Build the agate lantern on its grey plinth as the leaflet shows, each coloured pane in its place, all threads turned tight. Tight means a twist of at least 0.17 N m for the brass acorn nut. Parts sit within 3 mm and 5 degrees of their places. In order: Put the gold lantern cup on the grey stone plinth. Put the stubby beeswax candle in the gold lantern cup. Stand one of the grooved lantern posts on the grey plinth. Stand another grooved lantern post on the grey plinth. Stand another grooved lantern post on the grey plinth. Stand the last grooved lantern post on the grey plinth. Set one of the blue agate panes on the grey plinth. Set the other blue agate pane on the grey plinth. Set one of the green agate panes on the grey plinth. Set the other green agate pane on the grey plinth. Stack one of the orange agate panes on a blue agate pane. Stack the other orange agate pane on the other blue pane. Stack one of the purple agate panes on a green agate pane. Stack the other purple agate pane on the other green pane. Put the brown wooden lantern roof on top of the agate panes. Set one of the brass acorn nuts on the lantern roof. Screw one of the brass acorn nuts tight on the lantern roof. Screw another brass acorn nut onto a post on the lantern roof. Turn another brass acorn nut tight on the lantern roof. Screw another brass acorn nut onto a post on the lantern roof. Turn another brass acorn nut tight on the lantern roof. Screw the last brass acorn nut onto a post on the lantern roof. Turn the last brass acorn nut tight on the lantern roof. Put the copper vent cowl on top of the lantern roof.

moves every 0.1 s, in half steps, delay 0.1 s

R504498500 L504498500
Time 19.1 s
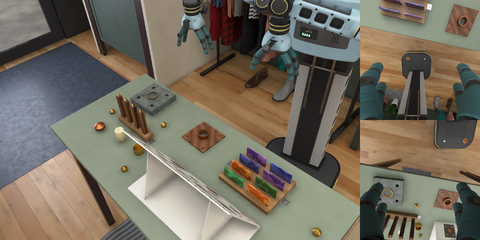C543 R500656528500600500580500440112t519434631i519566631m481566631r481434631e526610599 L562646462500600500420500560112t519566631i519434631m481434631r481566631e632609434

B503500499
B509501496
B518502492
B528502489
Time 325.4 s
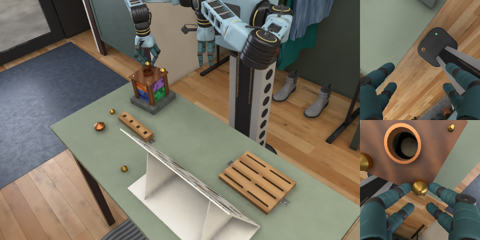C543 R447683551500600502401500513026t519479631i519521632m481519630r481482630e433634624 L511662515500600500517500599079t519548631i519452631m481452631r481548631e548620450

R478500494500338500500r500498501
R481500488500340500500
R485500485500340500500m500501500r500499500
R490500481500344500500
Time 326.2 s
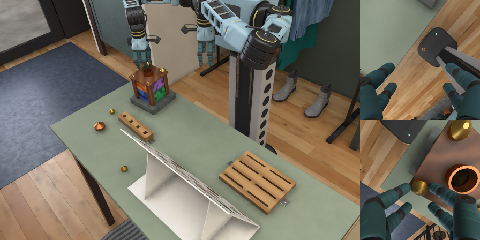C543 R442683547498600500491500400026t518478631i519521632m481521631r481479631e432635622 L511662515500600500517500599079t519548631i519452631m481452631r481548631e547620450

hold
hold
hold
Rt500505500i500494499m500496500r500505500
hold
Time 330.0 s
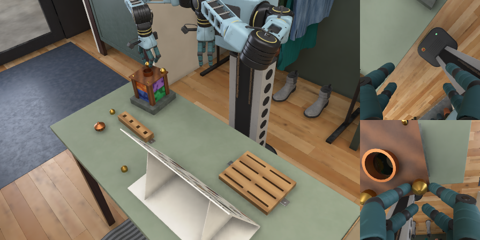C543 R449683549501600501430500572026t518479630i519521632m481511628r481488628e432634623 L511662515500600500517500599079t519548631i519452631m481452631r481548631e547620450

R479498508500338500500t500499501m500508503r500493503
R478498504500338500500r500495502
R478498498500338500500m500503501
R480500494500340502500r500498500e499494494
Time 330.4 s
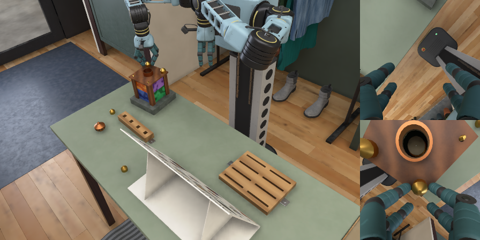C543 R446683551500600502400500490027t518478631i519521632m481520631r481480631e433634625 L511662515500600500517500599079t519548631i519452631m481452631r481548631e547620450

R483500488500340502500
R485500485500340502500m500501500r500499500
R490500481500344500500
R494498479500358500500
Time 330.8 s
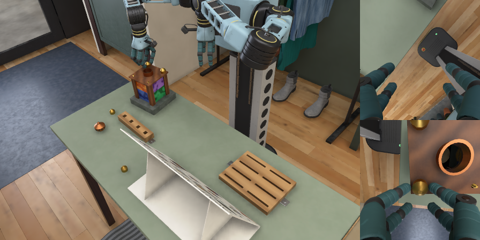C543 R442683548499600501454500411027t518478631i519521632m481521631r481479631e433634623 L511662515500600500517500599079t519548631i519452631m481452631r481548631e547620450

R497498486500398500500
hold
hold
hold
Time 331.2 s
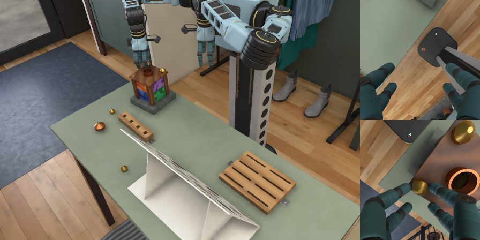C543 R442683546499600500496500400027t518478631i519521632m481521631r481479631e432634622 L511662515500600500517500599079t519548631i519452631m481452631r481548631e547620450

hold
hold
Rt500506500i500494500m500495500r500505500
hold
Rt500506500i500494500r500505500
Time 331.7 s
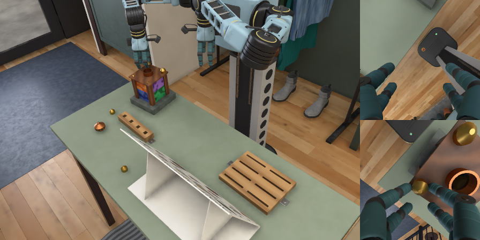C543 R442683546498600500497500400022t518481632i519519632m481518631r481482631e432634622 L511662515500600500517500599079t519548631i519452631m481452631r481548631e547620450

Rt500502499i500497499m500499500r500501500
Rt500507497i500489495m500493497r500507497
Rt500512495i500481492m500486494r500515494
R504500500500508500500t500515493i500476489m500481491r500519491
R505498507500548500500t500515494i500477490m500486494r500514493
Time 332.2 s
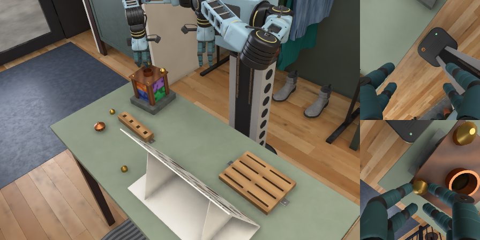C543 R442683546498600500497500400020t518482631i519518631m481509628r481492628e432634622 L511662515500600500517500599079t519548631i519452631m481452631r481548631e547620450

R507498515500594500500i500476490r500509496
R510498519500632500500t501512496i500479492m500495498r500505498
R514498519500650500500t501514495i500478491m500493497r500507497
R519498516500656500500i500477490m500492496r500508496e503492508
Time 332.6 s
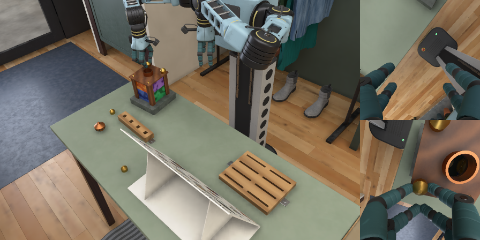C543 R442683549499600501449500414019t518483631i519518631m481506627r481494627e433635623 L511662515500600500517500599079t519548631i519452631m481452631r481548631e547620450

R523498512500658500500
R525498508500658500500
R526498504500658500500
R526498498500658500500
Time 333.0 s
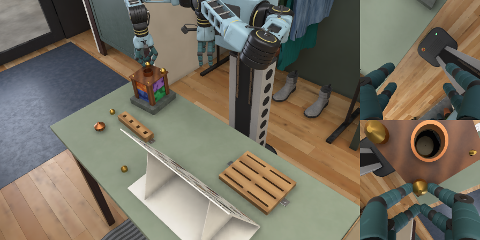C543 R446683551500600501401500484018t519483631i519518631m481506627r481494627e433634625 L511662516500600500517500599079t519548631i519452631m481452631r481548631e547620450

R527498494500658500500
R523498488500658500500
R520498484500660500500
R516498481500660500500e492496479
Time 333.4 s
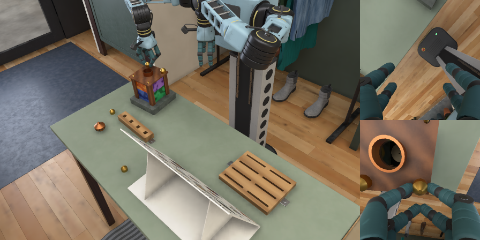C543 R450683549501600501432500574018t519483631i519517631m481506627r481494627e433635623 L511662515500600500517500599079t519548631i519452631m481452631r481548631e547620450

R512498479500660500500
R506498478500658500500
R502498478498650500500
R501498484498610500500
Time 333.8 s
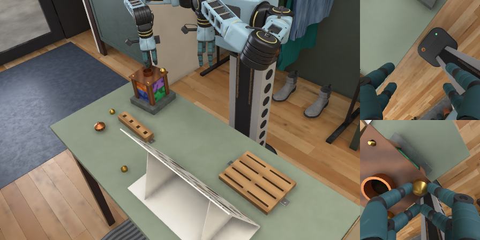C543 R451683546502600500503500600018t519483631i519517631m481506627r481494627e432634620 L511662515500600500517500599079t519548631i519452631m481452631r481548631e547620450

R501496492500554500500t500511496i500483493m500494497r500506497
R504496504500478500500t500504499i500494498m500498499r500502499
R505496514500412500500t500499500i500501500m500501500r500499500
R502496522500368502500t500497500i500503500m500503500r500497500
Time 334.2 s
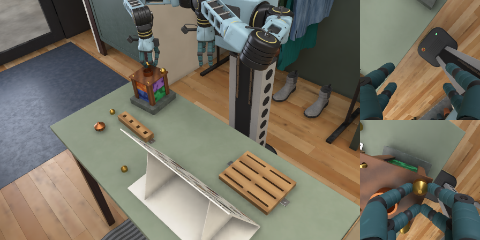C543 R451683545502600500527500596020t519482631i519518631m481507627r481494627e431635619 L511662515500600500517500599079t519548631i519452631m481452631r481548631e547620450

R500498524500348502500t500496500i500503500m500504500r500496500e506494521
R494498524500342500500
R490500521500340500500t500499500m500505501r500495501
R486500519500340500500m500507503r500492503 L502500500
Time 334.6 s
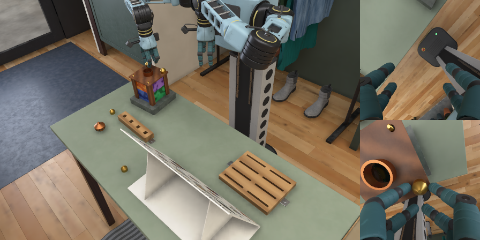C543 R450683549501600501448500585027t519478631i519521631m481510627r481490627e432634622 L511662515500600500517500599079t519548631i519452631m481452631r481548631e547620450

R483500515500340500500m500508503r500491503
R479498508500340500500m500508503r500492503
R478498502500340500500
R478498498500340500500m500504501r500497501e500498502
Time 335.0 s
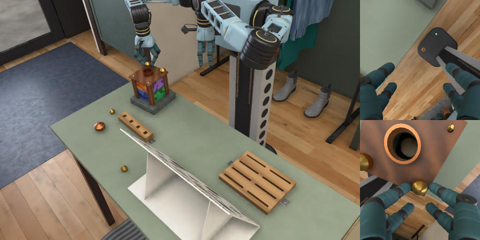C543 R446683551500600502400500502027t519478631i519522632m481519630r481481630e433635625 L511662515500600500517500599079t519548631i519452631m481452631r481548631e547620450

R480498494500338502500r500498501e499492494
R483500488500338502500
R485500485500342502500
R489500483500360500500r500499500
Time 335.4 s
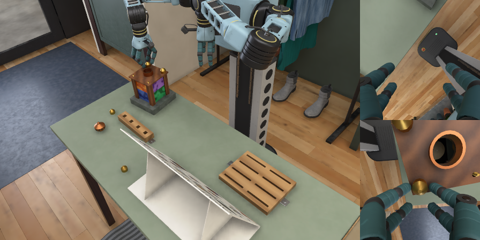C543 R443683549499600501428500431027t519479631i519522632m481521631r481479631e433634624 L511662515500600500517500599079t519548631i519452631m481452631r481548631e547620450

R493500485500386500500
R499500490500424500500
R501498494
hold
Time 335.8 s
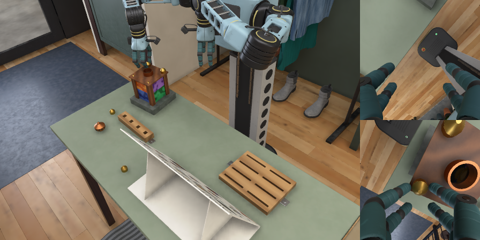C543 R442683547499600500482500402027t519479631i519522632m481521631r481478631e432634623 L511662515500600500517500599079t519548631i519452631m481452631r481548631e547620450

hold
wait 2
Rt500505500i500494500m500496501r500505500
hold
Rt500505500i500494500m500496500r500505500
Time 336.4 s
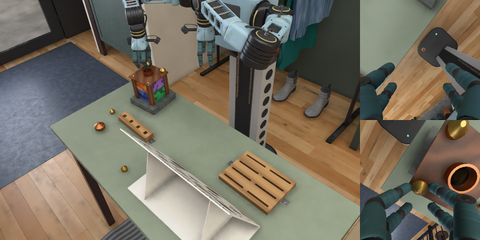C543 R442683547499600500484500401022t519481631i519519632m481519631r481481631e432634622 L511662515500600500517500599079t519548631i519452631m481452631r481548631e547620450

Rt500501500i500497499m500499500r500501500
Rt500506498i500489496m500492497r500508497
Rt500511495i500481492m500485493r500515493
R504500502500508500500t500515494i500477490m500480491r500519491
R505498509500546500500m500486493
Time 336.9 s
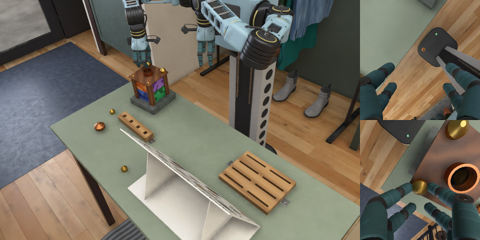C543 R442683547499600500483500401019t519482631i519518631m481509628r481492628e432634622 L511662515500600500517500599079t519548631i519452631m481452631r481548631e547620450

R509498513500592500500t500514495i500477490m500491496r500509496
R513498517500626500500
R517498518500644500500
R521498514500650500500e503496510
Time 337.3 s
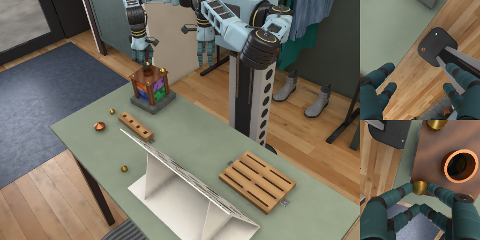C543 R442683549499600501447500415018t519483631i519517631m481506627r481494626e433635624 L511662515500600500517500599079t519548631i519452631m481452631r481548631e547620450

R523498510500652500500e501496506
R526498506500652500500e500496502
R526498502500652500500e498498496
R526498496500652500500e497500494
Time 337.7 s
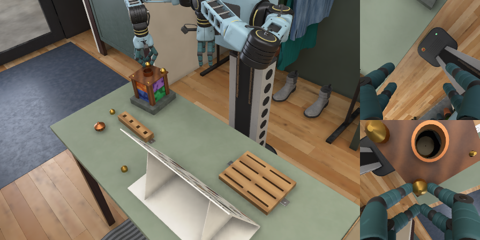C543 R446683551500600501400500493018t519483631i519517631m481506627r481494627e433634625 L511662516500600500517500599079t519548631i519452631m481452631r481548631e547620450

R525498492500652498500e495498488
R521498488500652498500
R520496484500652500500
R514496481500652500500
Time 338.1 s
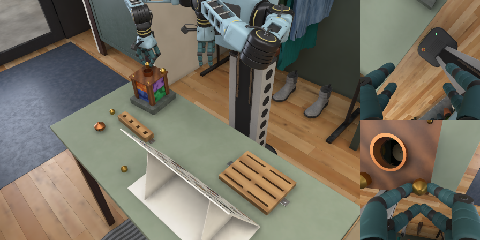C543 R449684550501600501421500562018t519483631i519517631m481506627r481494627e433634624 L511662515500600500517500599079t519548631i519452631m481452631r481548631e547620450

R510498479500652500500
R506498478500652500500
R502498478500646500500
R501498484500606500500
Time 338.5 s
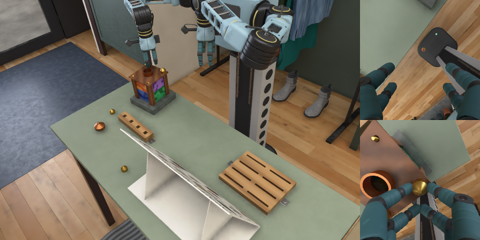C543 R451683546502600500494500600018t519483631i519517631m481506627r481494627e432635620 L511662515500600500517500599079t519548631i519452631m481452631r481548631e547620450

R501498492500552502500t500511496i500483493m500493497r500506497
R504496504500476502500t500504499i500494498m500498499r500502499
R505496514498412502500t500499500i500501500m500501500r500499500e505494512
R502496522500368500500t500497500i500503500m500503500r500497500e504490518
